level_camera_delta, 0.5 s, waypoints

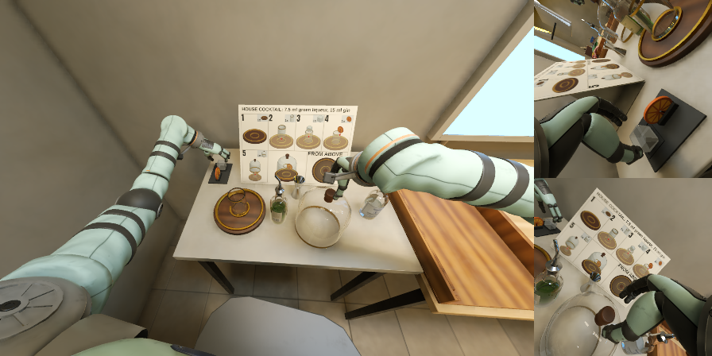R 163 348 282, -8 100 1, 14 0 99, 50, tips 13 8 105, 17 70 105, 4 71 105. L -211 499 555, 2 95 31, -100 0 5, 46, tips 13 -10 104, 18 -68 105, 3 -69 105. Base. Head 13 43. Camera 565, -1 74 67, 100 2 0

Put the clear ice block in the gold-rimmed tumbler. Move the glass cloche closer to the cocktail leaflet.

R498534501500500500491t499502500i501498500m500497500 L500530510500499500490t500496500i500503500m500503500 B500500500 E500500
